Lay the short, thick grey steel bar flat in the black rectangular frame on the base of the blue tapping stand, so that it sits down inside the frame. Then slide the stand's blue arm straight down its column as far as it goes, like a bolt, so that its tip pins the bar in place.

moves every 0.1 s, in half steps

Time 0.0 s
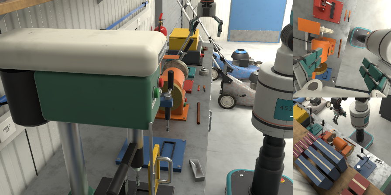C527 R568591605500600500598500478120e681489594

R503498501
R496506489500504500500
R484518468499508503500
R471534443499512505500
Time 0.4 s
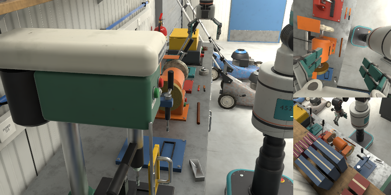C527 R565594600499600500597501474120e679489594

R465546421500518507500
R464554407499522510500
R467556401497524511500
R472554401494524510500
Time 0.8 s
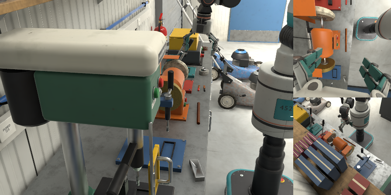C527 R557607580492600500590507458120e668490593

R478554399494524510500
R484556398494524513500
R490556397494524513500
R495554396494524513500
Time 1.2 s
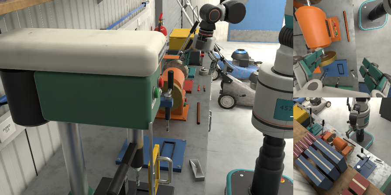C527 R553620557483599500580514441120e656492588

R496554398492524514500
R499554396490526515500
R502554397490526515500
R507554396489526513500
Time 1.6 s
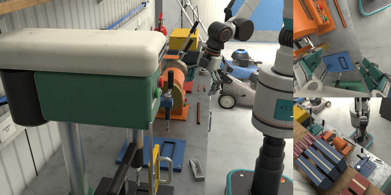C527 R552631536473596499567518428120e646496577

R507554396488526514500
R507552396489526516500
R508552395487526517500
R509554397485526518500
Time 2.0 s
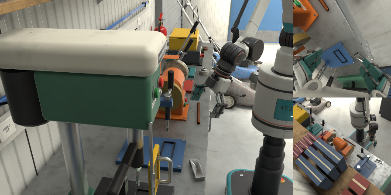C527 R553646510459591498545518413120e637504561

R508554398483526519500
R503556398482526520500
R501556400482526520500
R498556402480526521500
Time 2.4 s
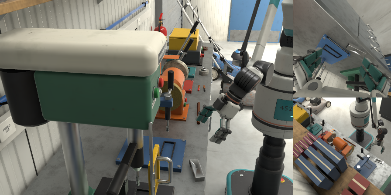C527 R553659487445583497523512403120e631517542

R494554406478526522500
R492546423479522519500
R492532447485516514500
R494516471492508510500
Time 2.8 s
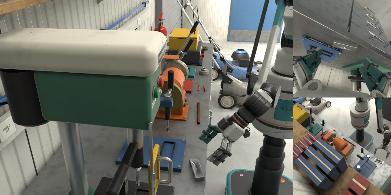C527 R550669472434575496507501400120e629531527

hold
hold
hold
R501498502
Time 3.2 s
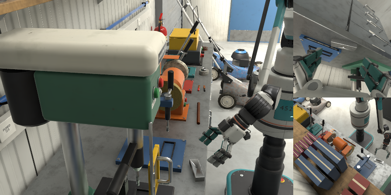C527 R551669471433574496507501400120e629533525

hold
hold
R502494503
hold
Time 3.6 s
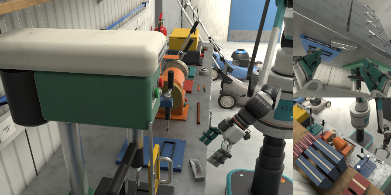C527 R550669471433574496507501400120e629533526

hold
R500500500
R490514499
R479528500
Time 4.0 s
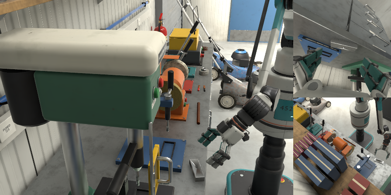C527 R549671471433574496507501400120e628534525

R472538500
R471540498
R476534498497500499500
R479528500
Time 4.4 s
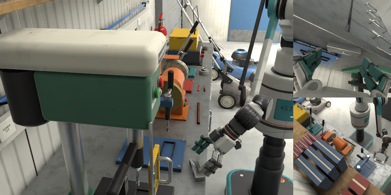C527 R542680470433574495507500400120e623543523

R484524500
R486520499
R493510500
hold
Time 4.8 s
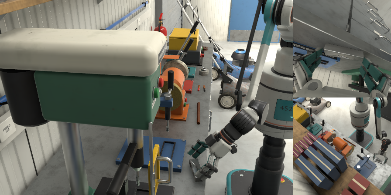C527 R540684470433574495507500400120e620547522

hold
R501496502500500500460
R501498502500500500460
R501498502500500500460
R503496501500500500490
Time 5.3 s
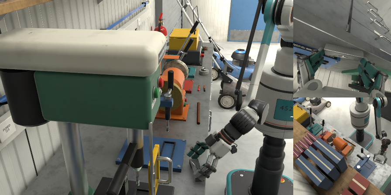C527 R540684470433574495507500400109e620547522

R503496501500500500490
R503496501500500500490
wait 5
R500476504500502500500
R497454511502506499500
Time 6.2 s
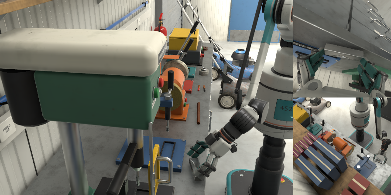C527 R539683470433575495507500400109e620546522

R488434530502512499500
R477426548500518500500
R464438565498520501500
R455460573501520502500
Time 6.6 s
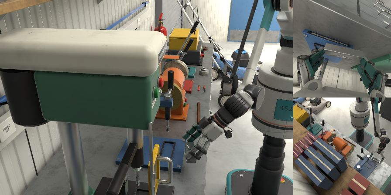C527 R533669482434575505492500400109e621536529

R449482574501520502500
R452496568501518502500
R462502550501514502500
R474502531501510502500
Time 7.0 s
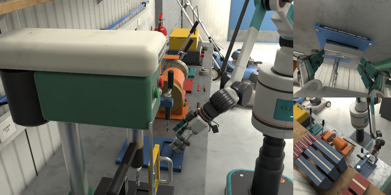C527 R523669494435575513481501402109e615536535

R490498515
R500494504
hold
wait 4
R505492501
